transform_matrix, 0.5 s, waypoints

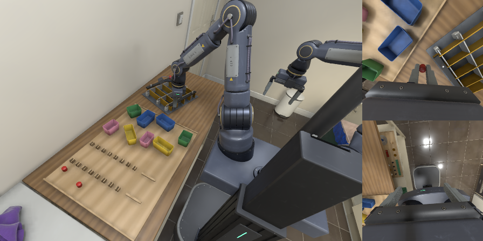R 305 52 283, 0 0 -100, 0 -100 0, 110. L 179 516 100, 0 0 -100, 87 49 0, 17. Base. Camera -503 248 695, 68 21 -70, 43 -89 15
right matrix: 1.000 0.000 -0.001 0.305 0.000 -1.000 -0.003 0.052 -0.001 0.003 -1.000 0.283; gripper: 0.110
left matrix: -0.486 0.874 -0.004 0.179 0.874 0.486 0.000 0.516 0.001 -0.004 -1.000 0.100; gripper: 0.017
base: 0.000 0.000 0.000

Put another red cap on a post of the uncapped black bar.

right matrix: 1.000 0.000 -0.001 0.305 0.000 -1.000 -0.001 0.052 -0.001 0.001 -1.000 0.283
left matrix: -0.439 0.898 0.003 0.355 0.898 0.439 -0.001 0.497 -0.003 0.002 -1.000 0.098; gripper: 0.000
